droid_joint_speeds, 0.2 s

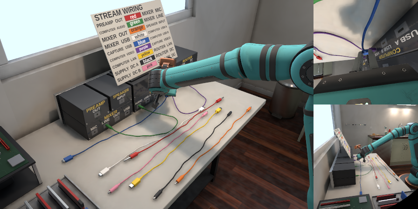R joints -1 16 103 -56 52 95, 848 -128 60, 34 -64 -69, 88 48 -1, 17. Camera 201 656 677, 56 -62 -56, -74 -67 0

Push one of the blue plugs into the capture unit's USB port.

[0.39, -0.24, 0.10, 0.74, -0.55, -1.33, 1.00]
